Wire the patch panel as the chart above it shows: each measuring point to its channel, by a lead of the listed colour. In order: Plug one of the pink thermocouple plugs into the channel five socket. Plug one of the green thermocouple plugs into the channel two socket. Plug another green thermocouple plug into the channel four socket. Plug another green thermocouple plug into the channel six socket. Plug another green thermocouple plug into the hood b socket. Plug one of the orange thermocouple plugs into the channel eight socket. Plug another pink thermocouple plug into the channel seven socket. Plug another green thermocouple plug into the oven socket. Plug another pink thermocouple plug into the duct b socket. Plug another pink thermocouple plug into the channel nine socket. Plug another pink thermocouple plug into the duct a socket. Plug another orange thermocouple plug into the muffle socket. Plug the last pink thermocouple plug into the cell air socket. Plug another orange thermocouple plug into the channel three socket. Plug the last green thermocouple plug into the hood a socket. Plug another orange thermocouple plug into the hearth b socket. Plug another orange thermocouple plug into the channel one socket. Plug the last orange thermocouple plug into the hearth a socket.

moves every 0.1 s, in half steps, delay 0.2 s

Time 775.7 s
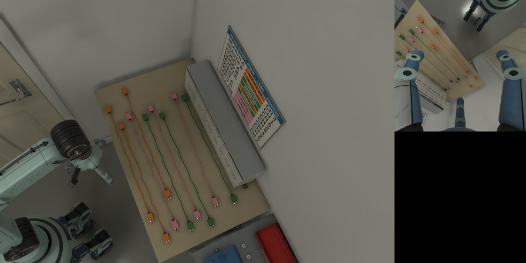C569 R435750315500600500429500570142t500418647i571541647m429541647e368720270

hold
B501501498
B503505491
B506510482
B509515473
B512519465
B515523457
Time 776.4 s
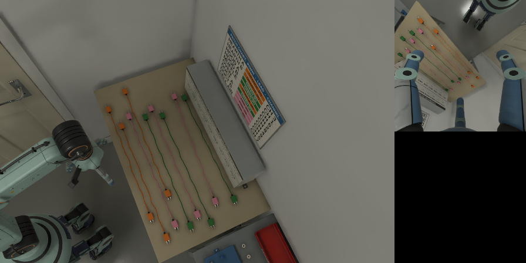C569 R436750315500600500431500573142t500418647i571541647m429541647e367720272

B517526451
B520530445
B522532440
B523534436
B523535434
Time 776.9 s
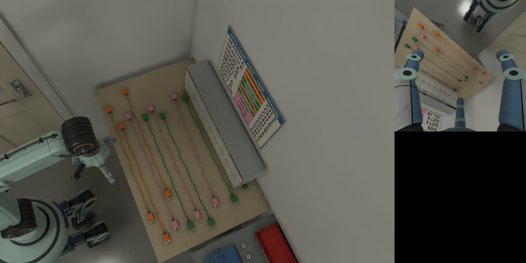C569 R440750318500600500445500584142t500418647i571541647m429541647e365720287

B524535433
B525536432
B524536433
B523534437
B522532438
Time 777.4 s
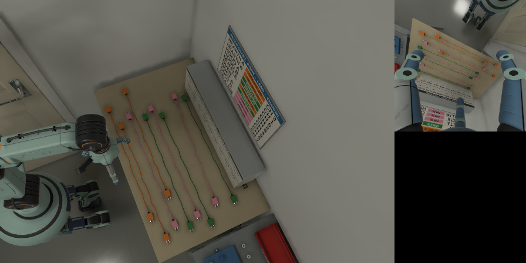C569 R448750321500600500468500595142t500418647i571541647m429541647e368720308

B520529444
B518527449
B515524456
B513520463
B510515471
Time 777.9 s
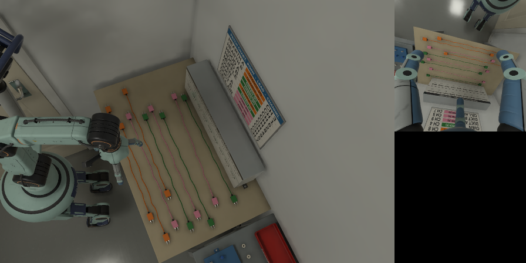C569 R455750321500600500489500599142t500418647i571541647m429541647e374720327

B507511480
B503506488
hold
hold
hold
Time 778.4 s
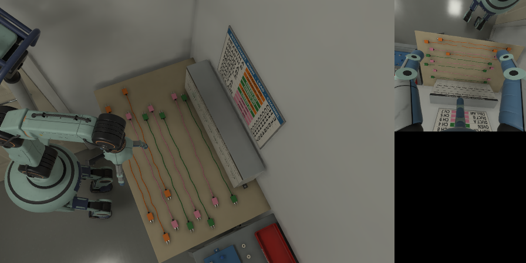C569 R458750320500600500497500600142t500418647i571541647m429541647e378720334

hold
hold
hold
hold
R510508510504506498500t500509500i492495500m508495500
R523518523508512496500t500512500i490494500m510494500
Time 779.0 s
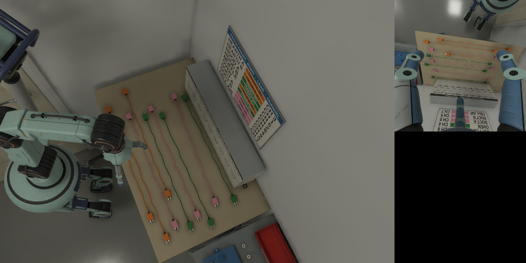C569 R457750320500600500497500600142t500418647i571541647m429541647e378720334

R533526533512516494500t500511500i491495500m509495500
R537530541516520493500t500508499i491495499m509495499
R544536553522526493500t500506500i491495500m509495500
R550540562526532495500t500505500i491495500m509495500
R552542572530538497500t500506500i490494500m510494500
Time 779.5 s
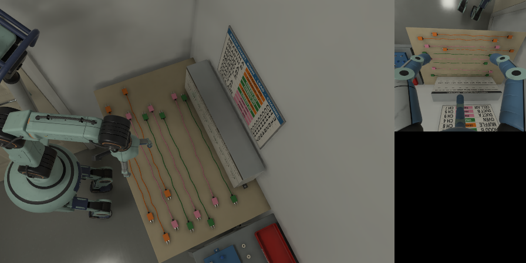C569 R464755327504600508509492599120t500432647i559534647m441534647e380720334

R555546580534544497500t500507500i490494500m510495500
R553544584536548501500t500508500i490494500m510494500
R551542588540552505500t500508500i490494500m510494500
R549540586540554509500t500508500i490494500m510494500
R545538587543556515500t500508500i489494500m510494500
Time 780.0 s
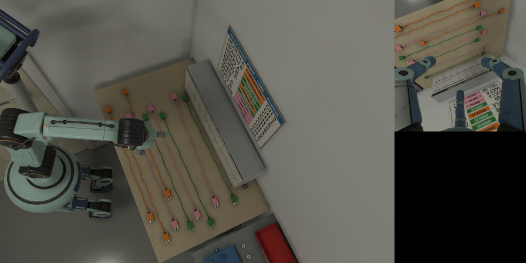C569 R479767347514594531544466583091t500442647i544525647m456526647e384721333

R541536583543556517500t500508500i489494500m511494500
R537534577541554519500t500511500i489494500m511494500
R530530565537550521500t500512500i495497500m505497500
R524524551531544519500t500512500i495498500m505497500
R521520539527536517500t500512500
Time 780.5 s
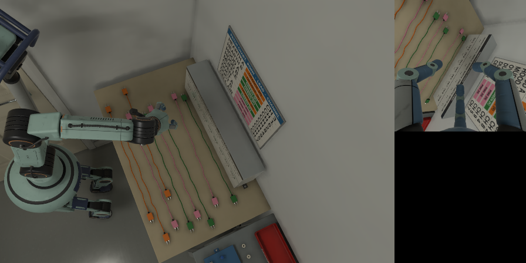C569 R491777371524581554581453535058t500455647i529516647m471517647e389722334

R515516532523528515500t500507498i489494496m511494496
R511514524516522511500t500504500i499499500m501499500
R507510516510516508500t500508497i491494496m509495496
R504504508506508504500t500515495i484491492m516491492
Rt500500501i504502501m496502501
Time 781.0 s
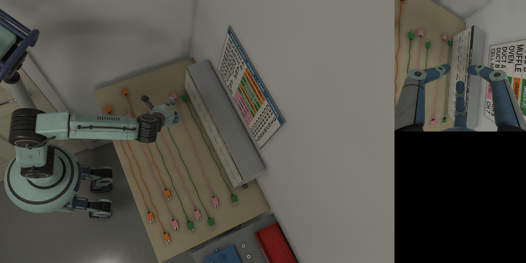C569 R496782381530572563593463498035t500470646i520512645m480512645e392723335

R500500500
hold
hold
R500506500
R500516500e500514500
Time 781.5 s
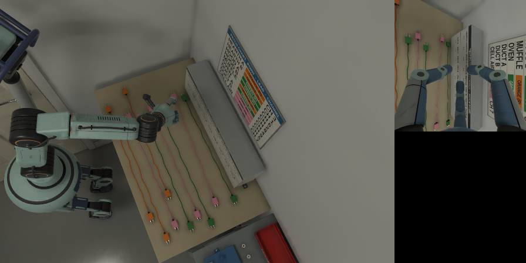C569 R497783382531571563593465493036t500473647i522513646m478513646e392723335

R500526500e500528500
R498534500e500538500
R500540500e500540500
R502550500e502542500
R502552500e504542500
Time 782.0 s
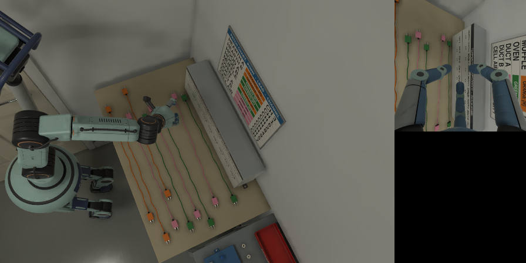C569 R497788382531571563593465493039t500472647i524514646m476514646e392728335

R500544500e502540500
R500542500e500540500
R500540500e502540500
R502542500e502540500
R502542500e502542500
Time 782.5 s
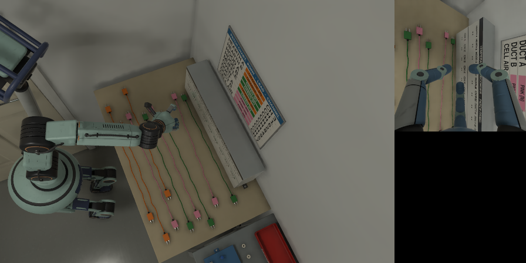C569 R497801382531571563593464493039t500472647i524514646m476514646e392739335

R500542500e502542500
R500544500500500502500e502542500
R500542500e502542500
R502542500e500542500
R500540500e500542500
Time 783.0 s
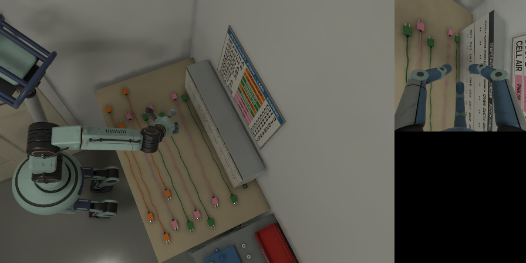C569 R497813382531571563593465493039t500472647i524514646m476514646e393750335

R500538500e498542500
R500540500e500544498
R500540500e500542498
R500538500e498540498
R500538500e498540498
